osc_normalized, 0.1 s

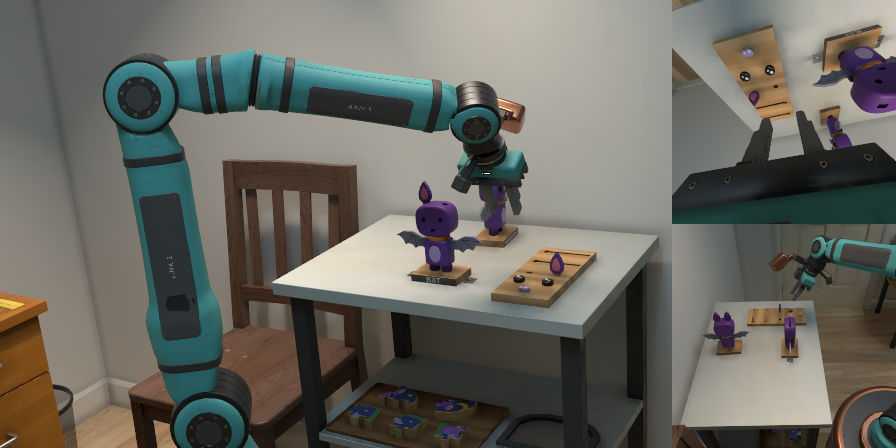R 368 -496 166, 47 -10 -88, 22 98 0, 34. Camera -1239 -808 642, 89 36 -28, 35 -93 -10

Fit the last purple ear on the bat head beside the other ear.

[0.015, -0.103, -0.086, -0.001, -0.007, 0.000, 0.37]
